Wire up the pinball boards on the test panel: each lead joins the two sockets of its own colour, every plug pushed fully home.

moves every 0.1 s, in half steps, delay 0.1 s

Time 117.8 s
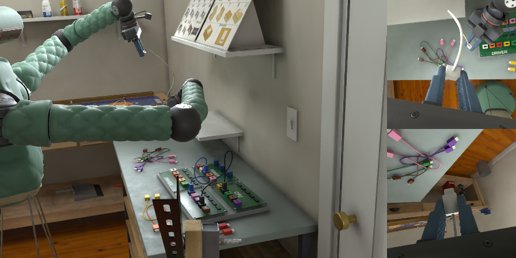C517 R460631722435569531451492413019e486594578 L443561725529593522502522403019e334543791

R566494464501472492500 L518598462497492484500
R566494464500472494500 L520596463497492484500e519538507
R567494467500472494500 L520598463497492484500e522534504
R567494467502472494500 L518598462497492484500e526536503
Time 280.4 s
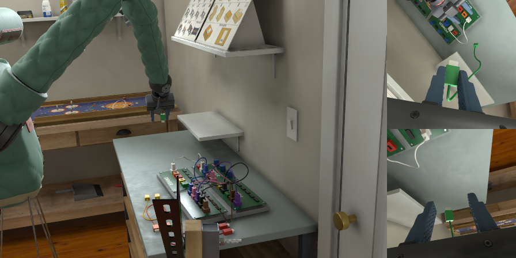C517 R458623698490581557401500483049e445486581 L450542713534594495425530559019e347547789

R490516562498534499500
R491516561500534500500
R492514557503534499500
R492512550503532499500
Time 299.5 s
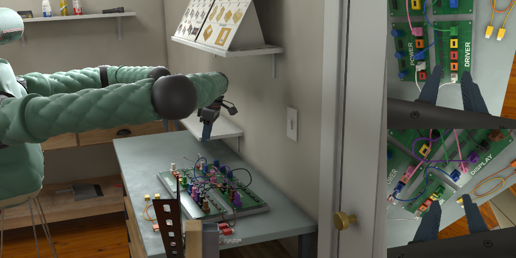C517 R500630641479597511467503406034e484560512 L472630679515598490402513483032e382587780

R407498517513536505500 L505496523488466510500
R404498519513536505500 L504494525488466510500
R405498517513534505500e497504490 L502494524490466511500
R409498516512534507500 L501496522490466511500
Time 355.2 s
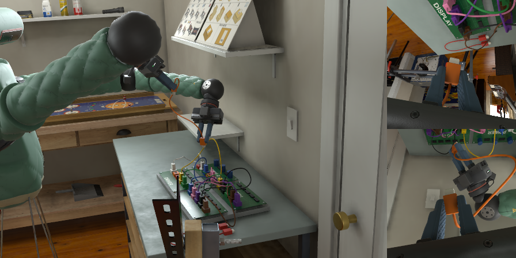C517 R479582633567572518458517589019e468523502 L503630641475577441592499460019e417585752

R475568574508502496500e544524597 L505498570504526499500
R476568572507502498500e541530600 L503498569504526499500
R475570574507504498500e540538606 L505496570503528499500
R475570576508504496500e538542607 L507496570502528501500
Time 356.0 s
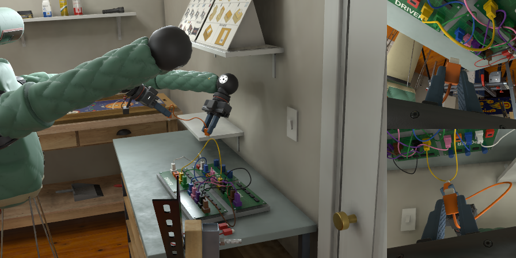C517 R470614666571567522463509592019e482536547 L507631671454578457568500427019e418584751

R477570570508502496500e514560596 L501536539499528504500
R479572565508502496500e511564589 L499550525499526504500
R480580555508502496500e509572580 L498558518498526506500e534526459
R485582541508502496500e509574563 L499558515496526505500e537506456
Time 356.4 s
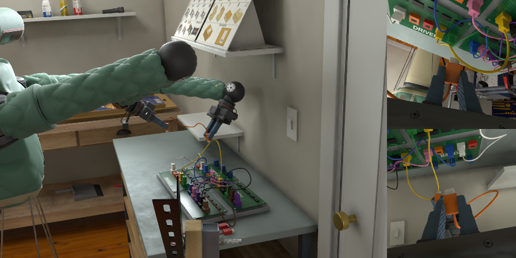C517 R466631681574563524465505593019e484548568 L507642679443575467552501414019e421588746

R489590530507502498500e507578551 L498562512496526505500e537494450
R492596523507502498500e505582544 L498562512496524505500e535506449
R496596518507502498500e504582537 L497564509499516504500e531530454
R501596515505502498500e504578529 L496568505499512504500
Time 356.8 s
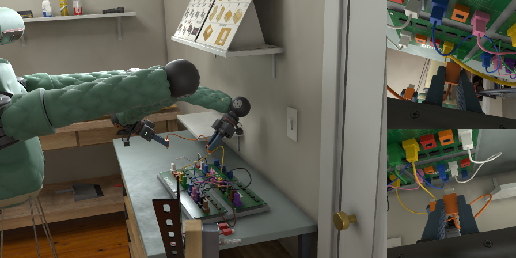C517 R465649687575561526466502594019e485559577 L507655682435572474537500407019e425587741

R510590512e500574523 L497564503
R520582509503500499500e500564513 L496560499500502500500
R525562507e501548503 L495548496e512538472
R523538506e503532497 L495532496
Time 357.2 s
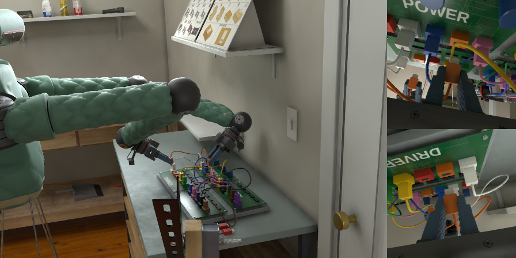C517 R469670690576560526467500594019e485576583 L506670683433570476534500406019e427596737

R519522505 L495518496
R510514502 L495512496
R506502500
hold
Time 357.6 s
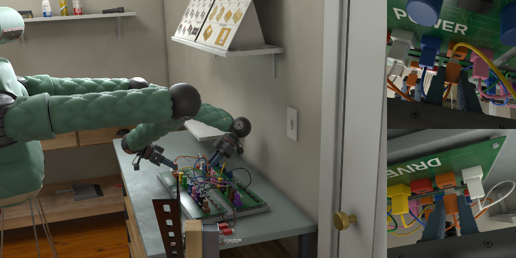C517 R472674691576560527467500594019e486578583 L506674682433571476534500406019e427597737

hold
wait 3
R498496495 L498498493
hold
hold
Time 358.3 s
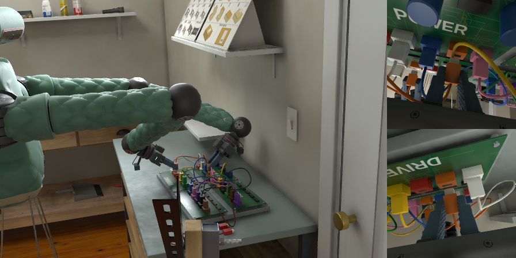C517 R472674691576560527467500594019e486578582 L506674682433571476534500406019e428597737

hold
hold
L496488501
L494478506
L494472511500502500500
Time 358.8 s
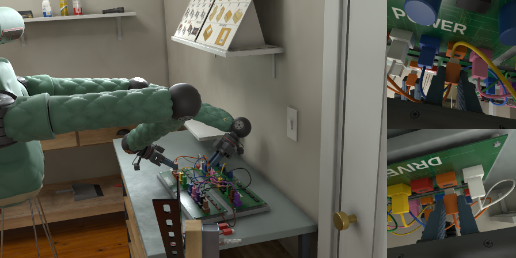C517 R472674691576560527467500594019e486578582 L506673682433571476534500406019e427596737

L493468512
L490474516
L489480517
L495488507
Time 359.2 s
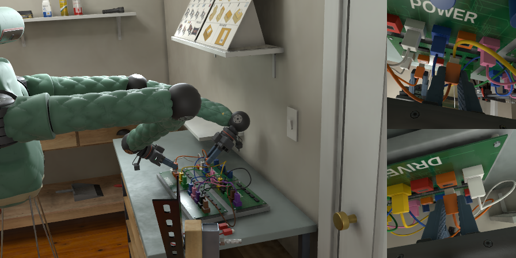C517 R472674691576560527467500594019e486578582 L505667685433571476533500406019e425593740

L500496494
L504506482
L506514479
L504520478
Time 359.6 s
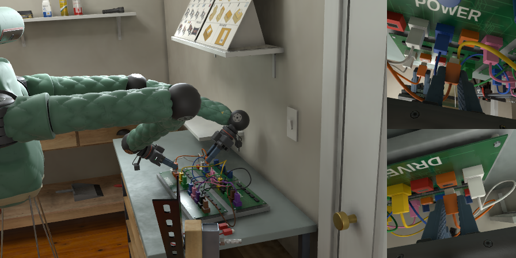C517 R472674691576560527467500594019e486578582 L505667685433571476533500406019e426593740

L502524484
L502522490
L500516494
L498508495
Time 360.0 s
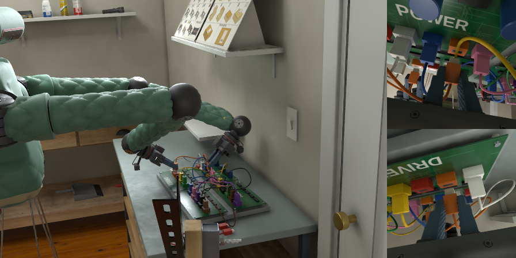C517 R472674691576560527467500594019e486578582 L506673682433570476533500406019e427597737

L498500495
hold
hold
hold
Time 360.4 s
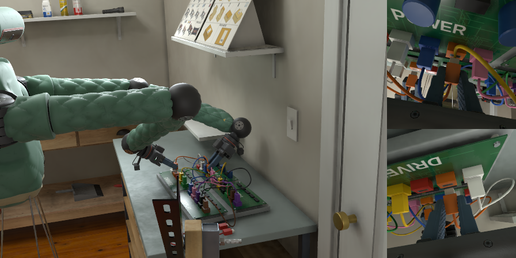C517 R472674691576560527467500594019e486578582 L506674682433571476533500406019e428597736

L498486499
L497474501
L496460505
L492450510
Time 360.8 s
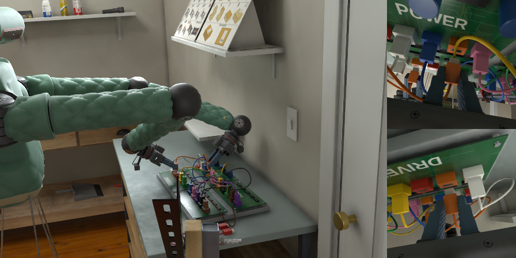C517 R472674691576560527467500594019e486578582 L506670683433571476533500406019e427595738

L488442521e506460500
L482446532e502452505
L481442540
L480446544
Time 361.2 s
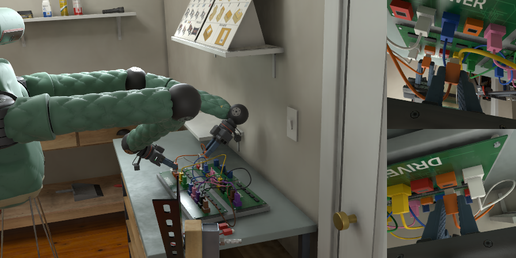C517 R472674691576560527467500594019e486579582 L503659688433571477533500406019e425586742

L480448544
Re501510498 L479452541e496456505
L482458532
R499496496 L489468519
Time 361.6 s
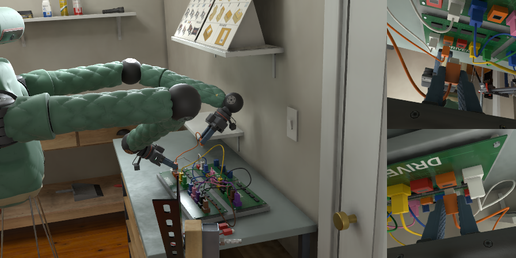C517 R472674691576560526467500594019e486579582 L499649698433571476533500406019e419577749

L493488508
hold
hold
hold
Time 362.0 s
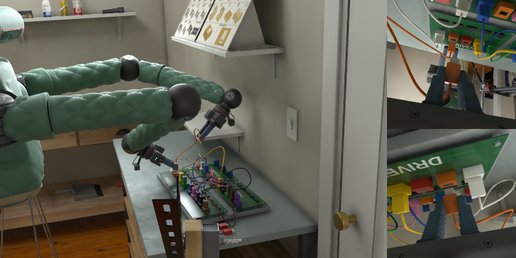C517 R472674691576560527467500594019e486579582 L498646700433571476533500406019e418573751

hold
hold
hold
hold
L504508495
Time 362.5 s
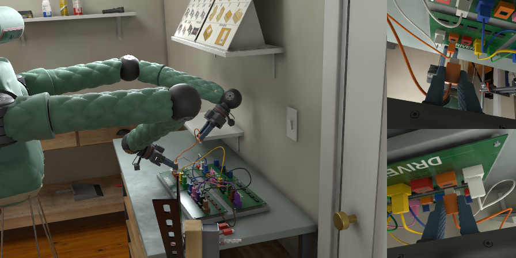C517 R472674691576560527467500594019e486579582 L498646700433571476533500406019e417573751

L510524491
L516540485
L520550480
L520544475
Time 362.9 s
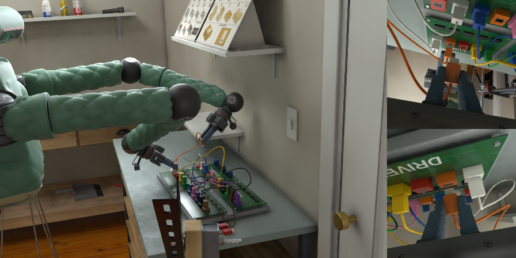C517 R472674691576560527467500594019e486579582 L501653698433570476533500406019e421579746

L517532470
L514516467
L510506459
L511500457
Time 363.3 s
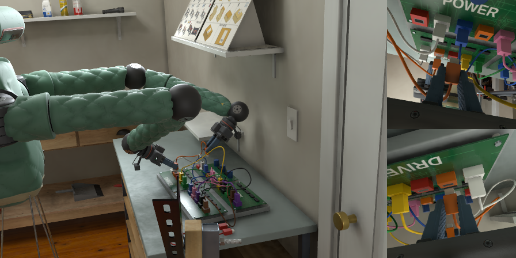C517 R472674691576560527467500594019e486579582 L505660693433570476533500406019e425582742

L511500457
L509506458
L506514466
L499524480
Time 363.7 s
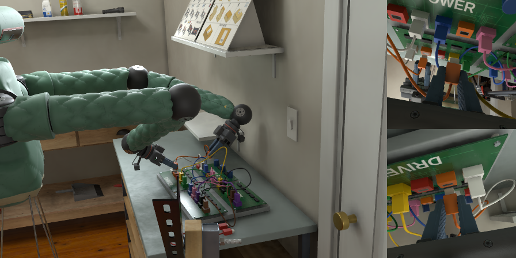C517 R472674691576560527467500594019e486579582 L508662684433570477533500406019e429585736

L491536490e516528474
Re499502502 L488540498e512534479
L490534498e512538479
L492524497e515530476
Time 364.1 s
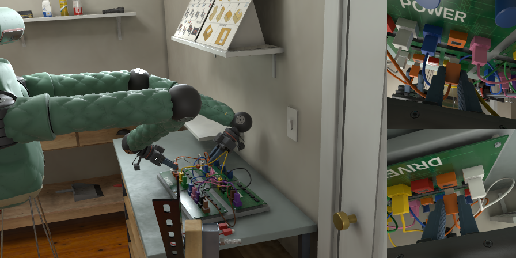C517 R472674691576560527467500594019e486578582 L507669682433570477533500406019e429587735

L495518496
L498508495
hold
hold
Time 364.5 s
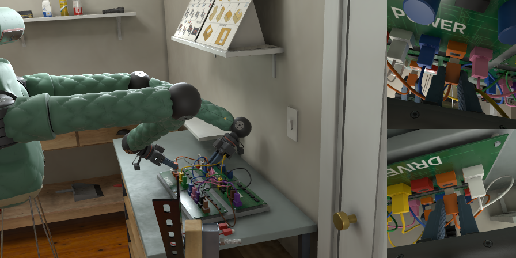C517 R472674691576560527467500594019e486578582 L506674682433571476533500406019e430589735

hold
hold
R497498497 L498498499501500503500
R497500497 L498502499
R497504497 L497506497
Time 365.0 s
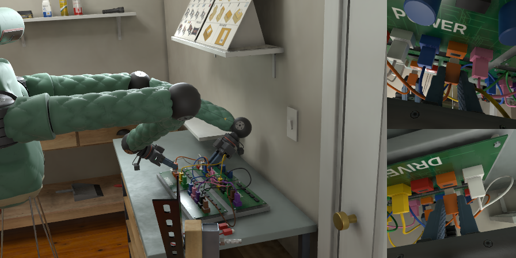C517 R472674691576560527467500594019e486578582 L506674682432570477533500406019e430590734

R497506497498502499500 L497508497499502502500
R496510499 L496510499
R496512499500500500500 L497512497
R497516497 L497516497
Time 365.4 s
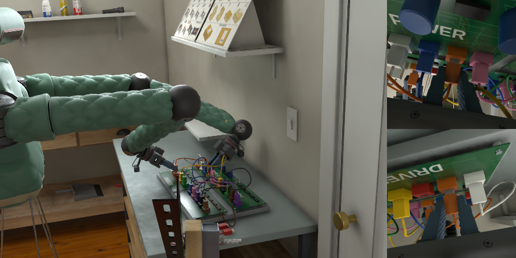C517 R472676691576559525468501595019e485580583 L506676682432569477532500405019e430591733

R499522497e499518502 L496524499
R499524497 L496526499
R499524497 L496528499
hold
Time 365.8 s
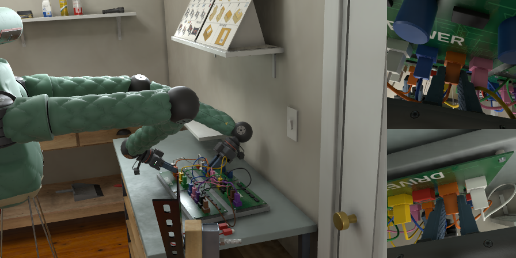C517 R472678691578558526468501595019e485582584 L506678682431569477532500405019e431594731

L496520499
R499508497 L496510499
R498500499 L496500499
R496498499
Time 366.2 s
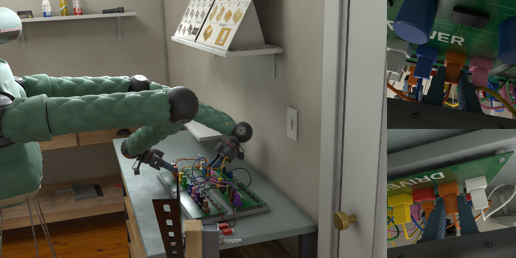C517 R472678691577558526468501595019e485582584 L506678682431569477532500405019e431594731

L496498499
R497498497
hold
L495494496500500500500
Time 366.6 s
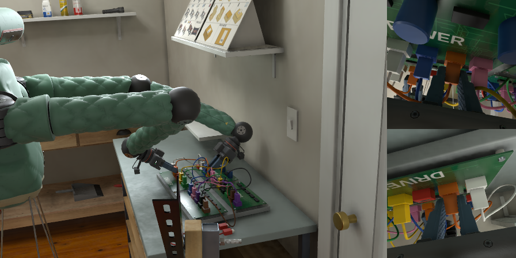C517 R472678691576559526468501595019e485581584 L506678682431569477532500405019e431593732

hold
hold
hold
L495494496500500500500
